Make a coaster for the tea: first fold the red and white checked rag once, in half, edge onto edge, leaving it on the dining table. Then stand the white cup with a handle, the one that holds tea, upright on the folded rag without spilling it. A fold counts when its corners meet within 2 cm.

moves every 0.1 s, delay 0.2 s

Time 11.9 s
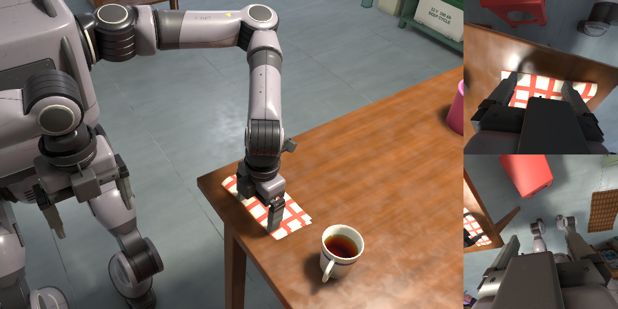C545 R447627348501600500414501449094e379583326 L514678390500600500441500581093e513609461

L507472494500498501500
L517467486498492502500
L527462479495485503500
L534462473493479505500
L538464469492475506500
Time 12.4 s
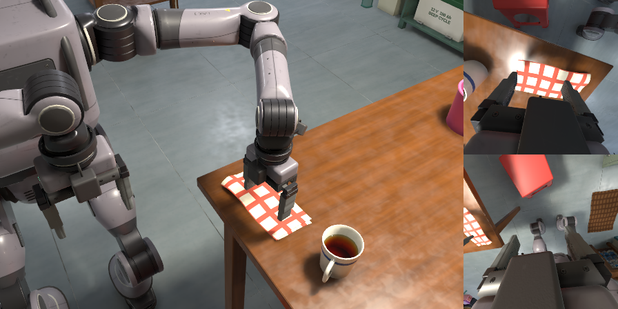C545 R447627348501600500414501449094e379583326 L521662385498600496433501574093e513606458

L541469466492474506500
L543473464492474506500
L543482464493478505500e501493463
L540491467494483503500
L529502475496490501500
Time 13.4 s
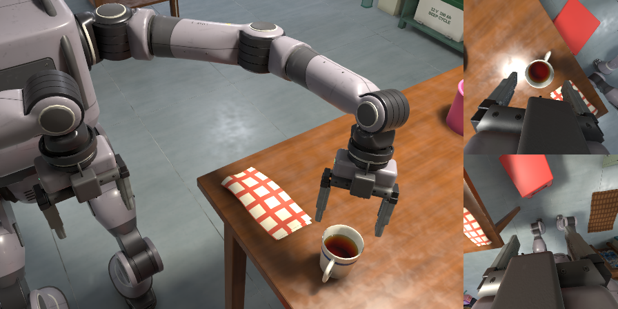C545 R447627348501600500414501449094e379583325 L551649360492597475404499530093e513604432

L500512499
L499524497
L499534496
L499537496
L498534497
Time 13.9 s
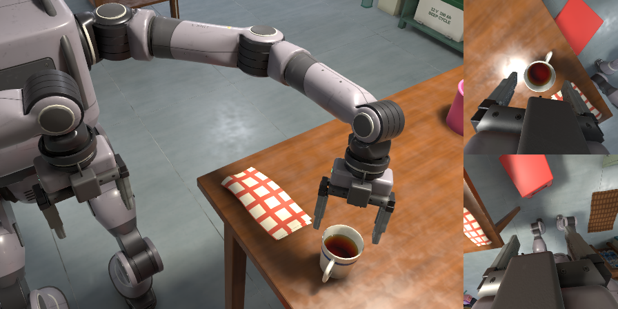C545 R447627348501600500414501449094e379583325 L551655359492597476404500530093e513606432

L499525497500500500470
L500513498
L500506499
hold
hold
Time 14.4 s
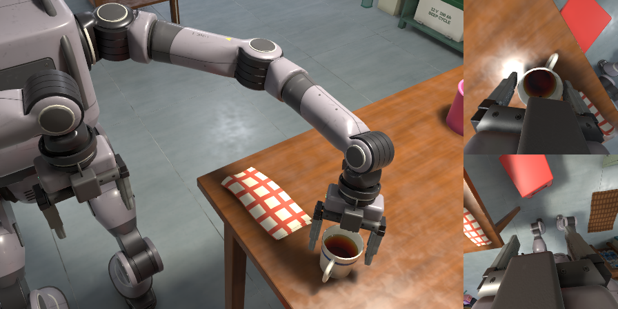C545 R447627348501600500414501449094e379583325 L550668358492597476404500529075e513612430

L499502500
hold
hold
L499493501
L498484502
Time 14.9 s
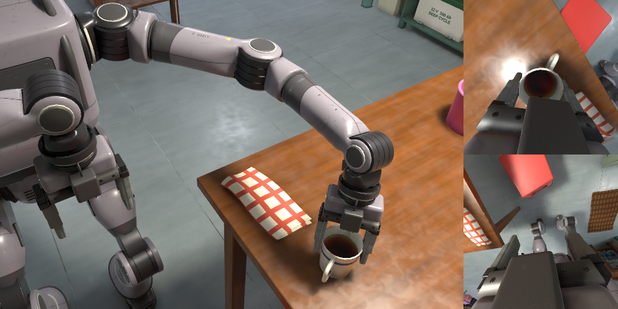C545 R447627348501600500414501449094e379583325 L550668358492597476404500529075e513612430

L496471505499500499500e504485514
L491464512
L482466523
L474473532
L469482539
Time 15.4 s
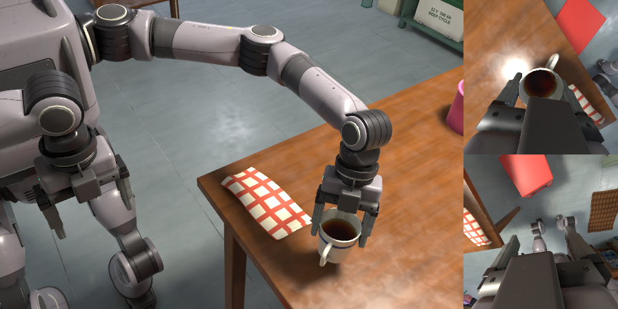C545 R447627348501600500414501449094e379583326 L546655363493597475404501530075e514606439

L467489542
L466497543
L466502542
L468509540
L470517538
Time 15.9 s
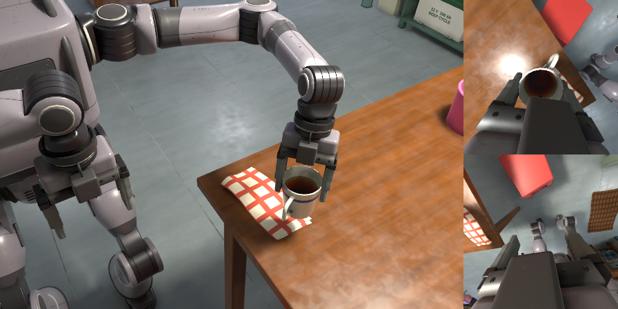C545 R447627348501600500414501449094e379583326 L531651382494597475404501529075e513605461

L477525529
L484529520
L492526510
L497519504
L499510501
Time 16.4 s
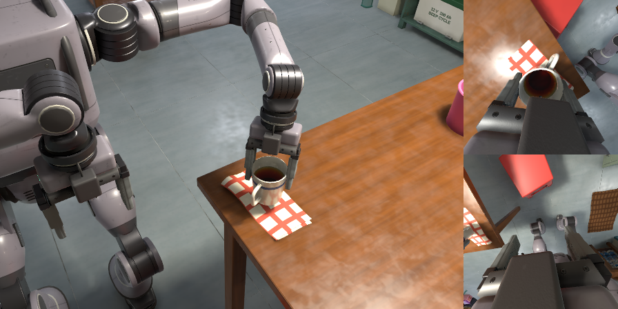C545 R447627348501600500414501449094e379583326 L518663397493597475404501530075e506603480

hold
hold
L500499500
hold
hold
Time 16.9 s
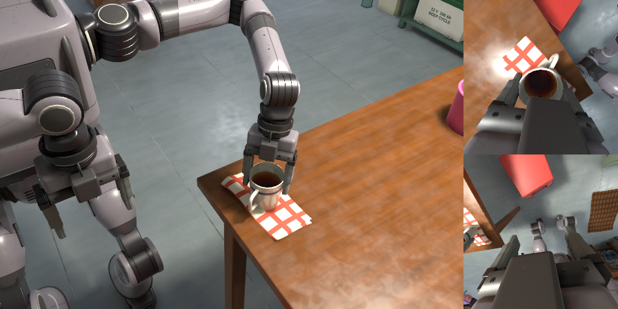C545 R447627348501600500414501449094e379583326 L518666397493597475404501530075e506603480

hold
L501501500500500501500
L501503500
L501504500
L500505500
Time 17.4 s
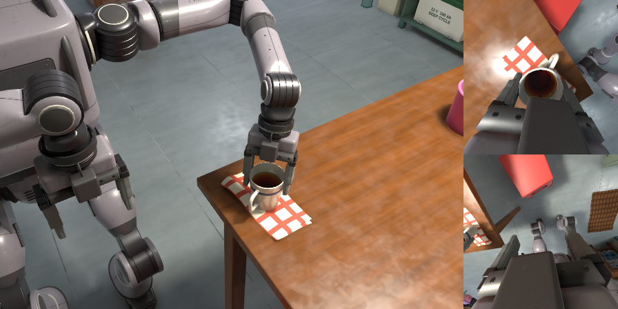C545 R447627348501600500414501449094e379583326 L518667397492597475404500530075e506603480

L500505500
L500499500
hold
hold
hold
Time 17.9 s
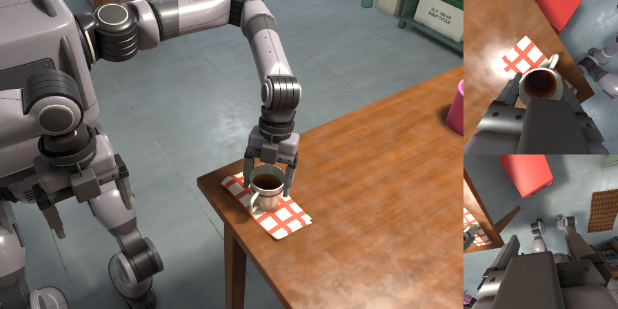C545 R447627348501600500414501449094e379583326 L519668397492597475405500530075e506603480

hold
hold
L500500500500500500520
hold
hold
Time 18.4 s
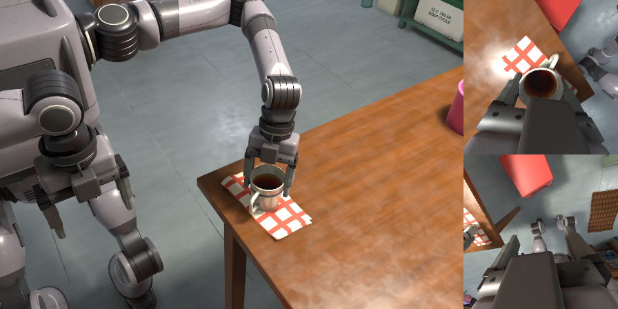C545 R447627348501600500414501449094e379583326 L518668397492597475405500530075e506603480

hold
hold
hold
L500498501
L501489503
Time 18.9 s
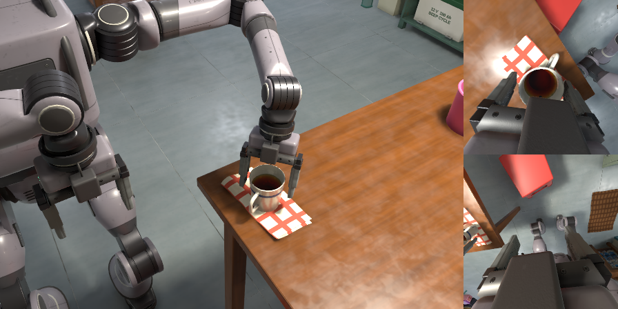C545 R447627348501600500414501449094e379583326 L518668397492597475405500530094e506603480

L502477506
L504464510
L504457514
L506454516
L505457516
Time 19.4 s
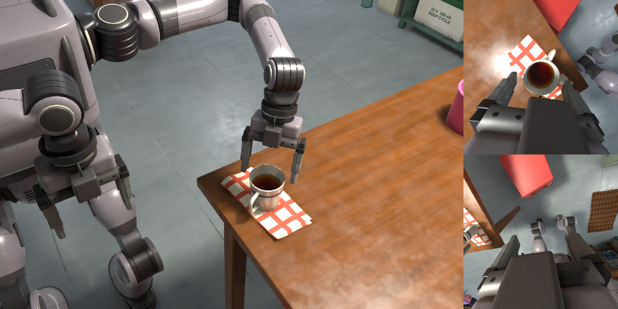C545 R447627348501600500414501449094e379583326 L520654401492597475404500530094e503601484

L505465514
L504476511
L502487506
hold
hold
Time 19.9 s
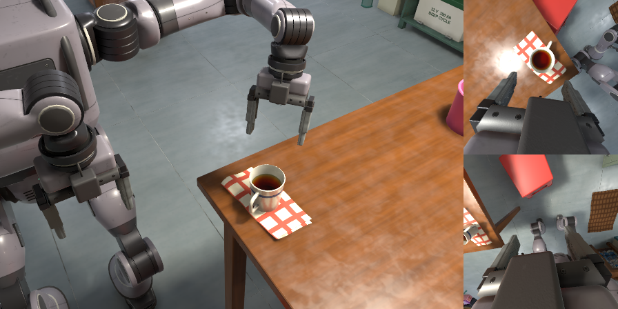C545 R447627348501600500414501449094e379583326 L522638408492597475404500530094e501600487

hold
hold
hold
hold
hold
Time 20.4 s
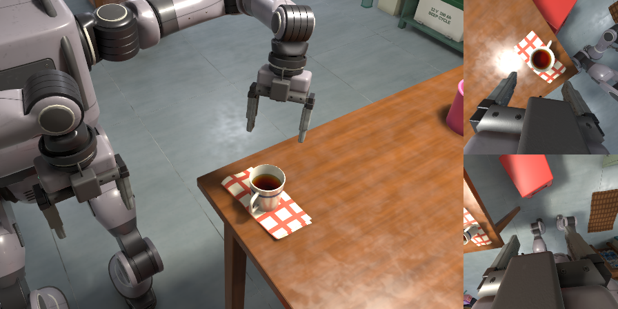C545 R447627348501600500414501449094e379583326 L522638408492597475404500530094e501600487

hold
hold
hold
hold
hold
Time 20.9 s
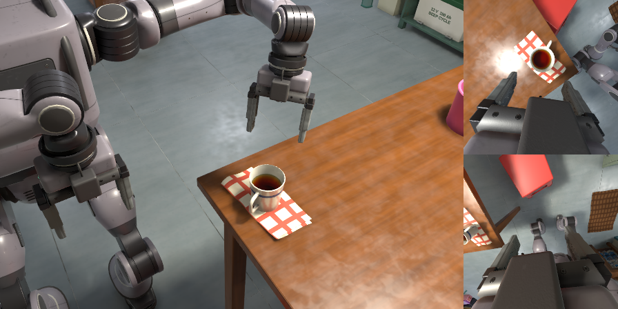C545 R447627348501600500414501449094e379583326 L522638408492597475404500530094e501600487

hold
hold
hold
hold
hold
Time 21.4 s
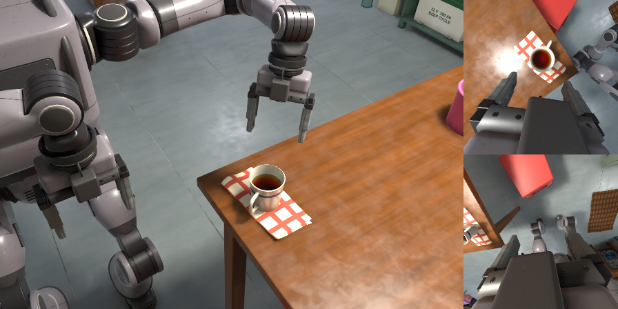C545 R447627348501600500414501449094e379583326 L522638408492597475404500530094e501600487

done
